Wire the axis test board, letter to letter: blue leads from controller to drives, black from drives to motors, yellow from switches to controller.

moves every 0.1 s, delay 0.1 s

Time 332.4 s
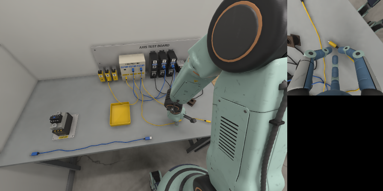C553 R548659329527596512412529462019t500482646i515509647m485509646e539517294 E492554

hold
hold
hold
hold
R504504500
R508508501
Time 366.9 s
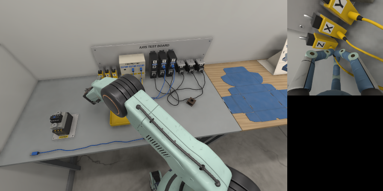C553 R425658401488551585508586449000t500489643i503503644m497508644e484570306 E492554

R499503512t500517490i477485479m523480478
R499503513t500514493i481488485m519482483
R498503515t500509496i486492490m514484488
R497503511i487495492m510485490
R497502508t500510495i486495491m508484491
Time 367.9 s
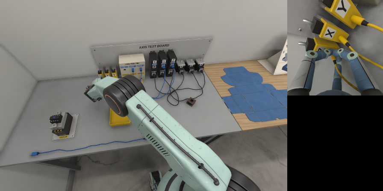C553 R425658404488552585508586449001t500488644i502498642m504510642e485572307 E492554

R496501503t500510495i489497493m507487491
R496501501t500501500i502505501m494494500
R496501500t500495503i512510505m484500504
R497501499t500494502i513511505m481501504
R498501498t500494502
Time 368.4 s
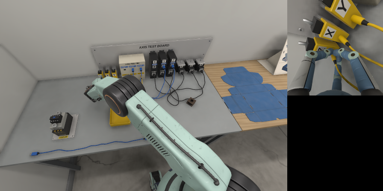C553 R425659404488552585508586449007t500486645i508503644m495512645e485572306 E492554

Rt500495501i507505502m490498501
R499500499t500496501i505503501m495497500
R500500500m499498500
Rm501499500
Rt500498501m502500500
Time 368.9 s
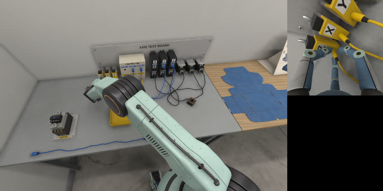C553 R425659403488552585508586449022t500482646i517510647m483509646e485572306 E492554

hold
hold
R500500498500502500500i499500500
R499501495500504500500t500498502
R499501493500504500500t500500501
R499500492500503500500t500506500i496497500m504498500
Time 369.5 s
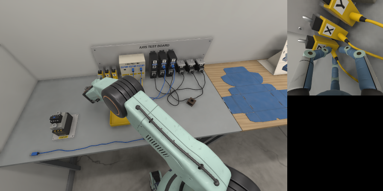C553 R425659402491552585506586449023t500480648i517510647m484509646e483572305 E492554

R498500492500503500500t500508499i496497500
R498501493500504500500t500505499i495497500m504498500
R499501496t500500499i495497500m504498500
Rt500499499i495497500m504498500
Ri495497499m504497500
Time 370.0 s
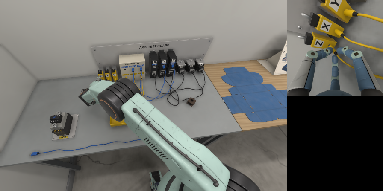C553 R425659398495552585503586448012t500484647i511506647m489507647e482572303 E492554

Ri495497500m504497500
R501500500500498500500t500506497i492496495m507496496
R502499501500495500500t500518491i479488484m520488485
R503499501499494500500t500528483i467482470m532482471
R503500501499495500500t500529481i465480466m535481467
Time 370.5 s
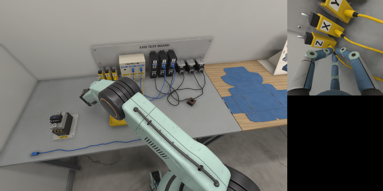C553 R425659399491552585506586449004t500487645i508503646m492504646e484570304 E492554

R501501502499497500500
R499501504
R499501505
R499501507
R498501508
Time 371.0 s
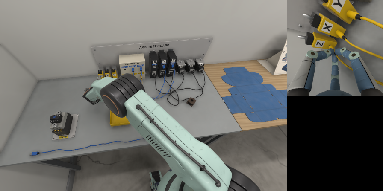C553 R425658400488552584508585448003t500489644i507504646m492504646e484569305 E492554

R498502509
R498502510
R498501512
R498502513
R498503513
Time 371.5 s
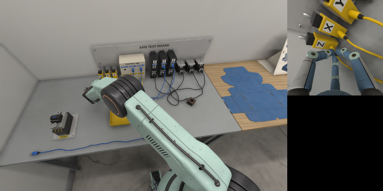C553 R424658402488553584508585448002t500491643i507506646m492505646e484571306 E492554

R498503514
R498503515
R498503515
hold
hold
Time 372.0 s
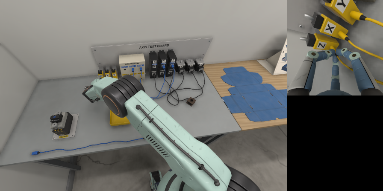C553 R424658402488553584508585447003t500492643i507507646m492506646e484571307 E492554

R498503511t500520487i469479471m531480471
R499503507t500508495i484488486m517488486
R500503504t500493502i503499498m498500498
R500503501t500488504i511504501m490504501
R501503498t500488504i512505502m489505502
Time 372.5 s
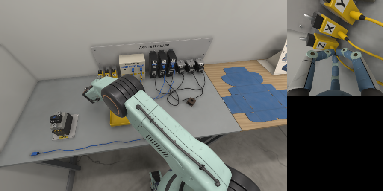C553 R425658401488553584508585448010t500486644i510507644m489507645e484570305 E492554

R501501496t500490503i511505502m490505502
R500499495t500497501i504502501m496502501
R500497493t500501500m500501500
R502491488i499499500m502499500
R505485481
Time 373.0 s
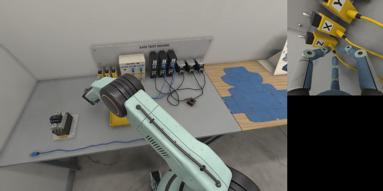C553 R425657397488553584508585448027t500479647i519511647m481511647e485566304 E492554

R512484469500502500500
R520484459499506500500
R526487452498513499500
R530491450497520499500t500499500i501501500m499501500
R530495453497525500500
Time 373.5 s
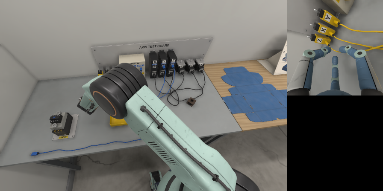C553 R436650375502554584498584446026t500479647i518510647m482510647e485550293 E492554

R529497457496528500500
R528499460496529500500
R528500460496530500500m499500500
R528499460496530501500
R528499460496530502500
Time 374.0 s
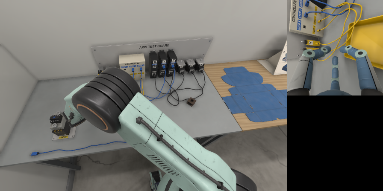C553 R453648352541560568468580449028t500478647i519511647m481511647e482547285 E492554

R528499460496530502500
R528500462496529502500
R529500461497530502500
R530499460497530503500
R531500458497529503500
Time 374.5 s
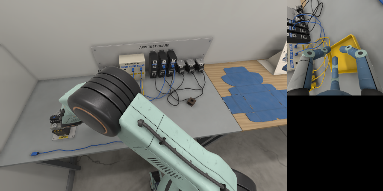C553 R470648329566566535441575470028t500478647i519511647m481511647e484544284 E492554

R534501456498528503500
R535504455498523502500
R536507455499517502500
R531513463499509501500
R525518474
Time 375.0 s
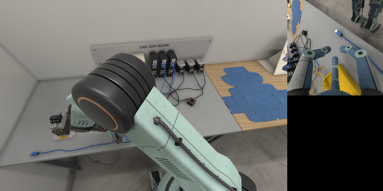C553 R488652306572569510431572491028t500478647i519511647m481511647e489536282 E492554

R517520486499502500500
R509517495
R504511499
hold
hold
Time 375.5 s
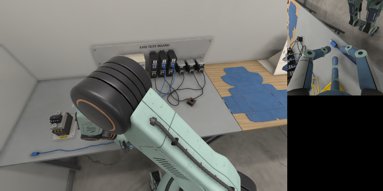C553 R493659302572569508431572492028t500478647i519511647m481511647e487539283 E492554

hold
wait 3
R506502501500499500500
R511505501
R514506502500499500500
R515507502
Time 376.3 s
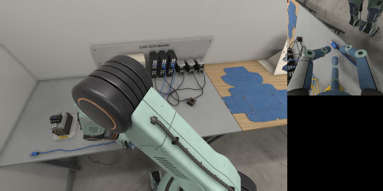C553 R496660302572569509431572491028t500478647i519511647m481511647e488539284 E492554

R514508502500499501500
R512509501
R509508501500499500500
R508507501
R505505501
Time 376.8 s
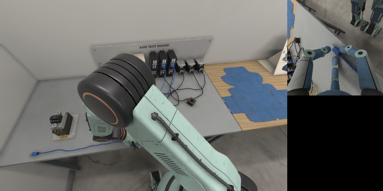C553 R503664303571570510431572490028t500478647i519511647m481511647e488540286 E492554

R502504500t500506500i496497500m505497500
R500503500i496498500
R500503500t500506499m505498500
R500503500t500506499i496499500m505499500
R500503500t500506500i496500501m505499500
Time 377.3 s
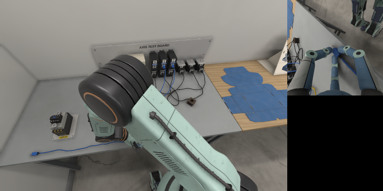C553 R504666303571570510431572490016t500485647i516507646m486506646e488541287 E492554

R500503500i500503501m501502500
Rt500505500m500503500
Rt500503498i496501499m505500498
Rt500506496i490498496m511497496
Rt500509494i485495493m516494492
Rt500510494
R500499500t500509495
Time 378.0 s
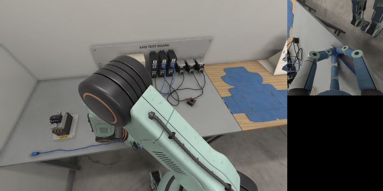C553 R504667303571569510431572490008t500491645i514504645m488504646e488541287 E492554

R500497500
R500495500t500506497i485495493m515495492
R500492500
R500486500m516494492
R500478500i484495492m516495492
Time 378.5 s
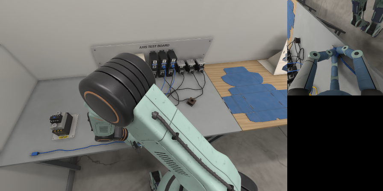C553 R504662303571570510431572490007t500493644i514505646m488504646e490538285 E492554

R500467500t500504498
R500457500i484496492
R501454500
R501455500
R500463500
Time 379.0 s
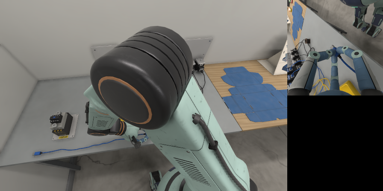C553 R504641303571570510431571490007t500493644i514505646m488504646e503523279 E492554

R500472500
R500486501m517496491
R500495501t500504499
Ri484496492
Rt500503499i484497492
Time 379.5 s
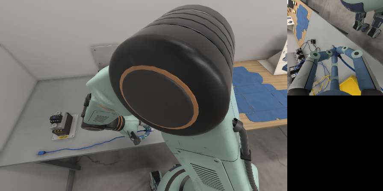C553 R504633303571570510431572490007t500494645i514505646m488505646e507519276 E492554

hold
B500497500
Rm517496491 B500493500
R501500500 B500487500
B500482500
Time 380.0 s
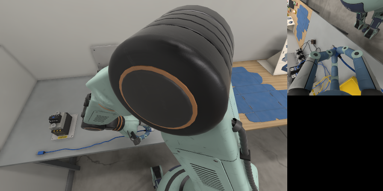C553 R504633303571569510431572490007t500494645i514505646m488505646e508519276 E492554

Ri483497491 B500478500
B500473500
Rt500502499 B501470499
Rm517497491 B501467499
B500465500
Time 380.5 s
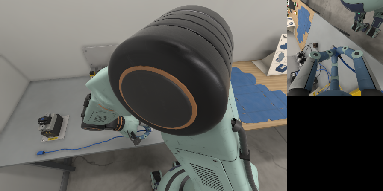C553 R504633303571570510431572490007t500494645i514506646m488505646e507519276 E492554

B500464500
Rm518496491 B500464500
Rt500501499 B500465499
B501466499
B501468500
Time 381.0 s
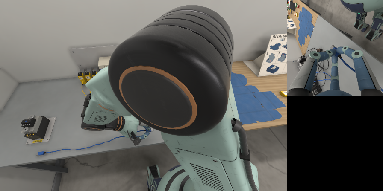C553 R504633303571570510431572490007t500493644i514506646m488505646e507519276 E492554

Rt500501500i482497491 B500472500
B500476500
B500480500
B500485500
Rm518497490 B500490500
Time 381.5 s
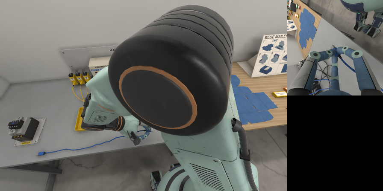C553 R504633303571570510431572490007t500493645i513506646m488505646e507519276 E492554

B500495500
hold
hold
hold
Rm519497490
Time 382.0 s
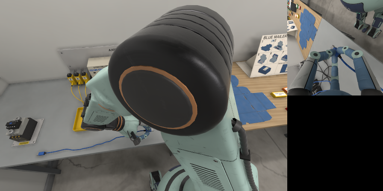C553 R504633303571570510431572490007t500493645i513506646m488505646e507519276 E492554

hold
hold
R513500504500502499500
R528499508500505499500t500504498i476494486m524494485
R541498512499508498500m525493485
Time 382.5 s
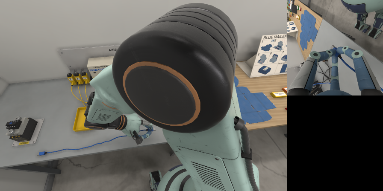C553 R510633305572569508431572492007t500494645i513506646m488506646e510518278 E492554

R551499514499510497500
R557499515499509497500m523494486
R559498516499506498500i476495486
R561497516m524494486
R561497517500499500500
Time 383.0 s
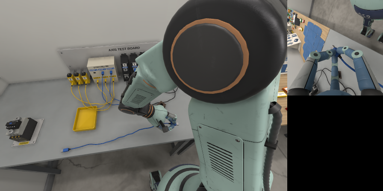C553 R541632313575567496433575500006t500494644i513506646m488505646e525515283 E492554

R560497520501496501500t500503499
R553497524502493502500
R522498527502485503500t500502499
R489498526502477503500
R469498521502472503500
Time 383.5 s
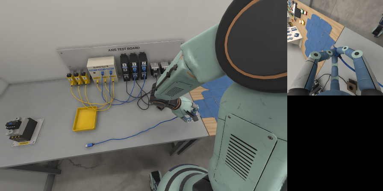C553 R558631326570570513431571487006t500494645i513506646m488505646e535511281 E492554

R463499514500471503500
R461499511499471503500
R460500511499471503500
R457500511499471503500
R456500511499472503500
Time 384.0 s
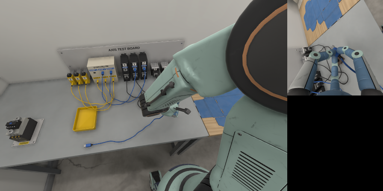C553 R536630334550573546445568451006t500494645i513506646m488505646e534509274 E492554

R454500513499472502500
R452500516499471502500
R449500522500472502500m525495485
R448500527500472501500
R449500533501473501500
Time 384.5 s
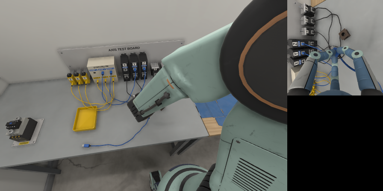C553 R508630345519575563477566429006t500494645i513506646m488505646e530510274 E492554

R451500539502474500500
R457500544503478500500
R461500548503481500500
R464501552504484499500
R466502553505487500500
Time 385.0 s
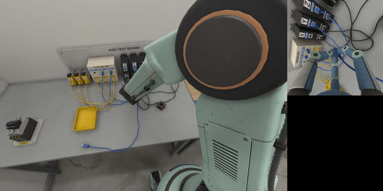C553 R483631369494572569507569428006t500494645i513506646m488506646e523517286 E492554

R469508554505491501500
R474513551505495501500
R482515548504499501500
R490512540503501502500
R496508532
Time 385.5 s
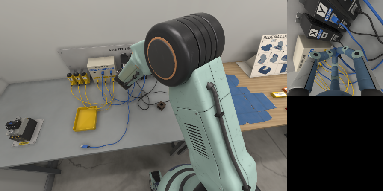C553 R471637395487567573513574434006t500494645i513506646m488506646e515531301 E492554

R498505523502501501500
R499502513
R500501505
hold
hold
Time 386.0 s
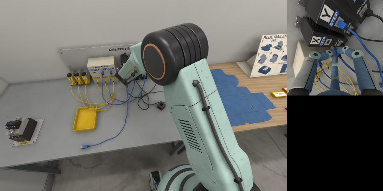C553 R470638401487566574512575435006t500494645i513506646m488506646e514535305 E492554

hold
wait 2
R500499503501501500500
R500499506502501500500
R499499507502501500500
R499500507502501500500
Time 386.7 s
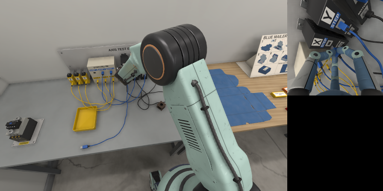C553 R470638403488564576511576436006t500494645i513506646m488506646e513536306 E492554

R499500506502500500500
R500500505
R500500504
R499500504
R499500503
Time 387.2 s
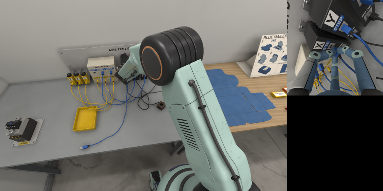C553 R470638406488563577511578438006t500494645i513506646m488506646e513537307 E492554

R499500503
R499500503
R500500503
R500500503
hold
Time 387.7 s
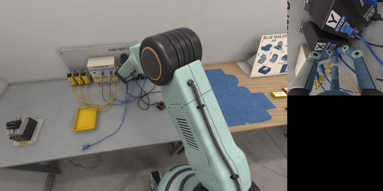C553 R469638407488563577511577438006t500494644i513506646m489506646e513538308 E492554

Rm524494485
hold
Rt500504498i470492480m530491479
Rt500514492i462486468m538485467
R500500502t500516490i460484464m540483463
R500500503i460484463m540483462
R500500504
R499500506i461485466m539484465
